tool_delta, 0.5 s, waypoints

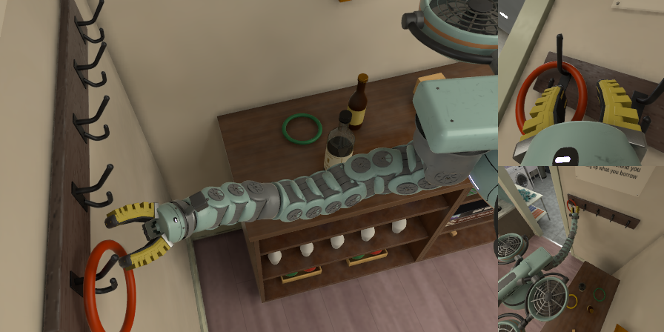R -236 577 277, -64 -51 -57, -33 -49 81, 46. Camera 1262, -5 81 58, 100 7 0

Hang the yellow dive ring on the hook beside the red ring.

R452527320483483498498
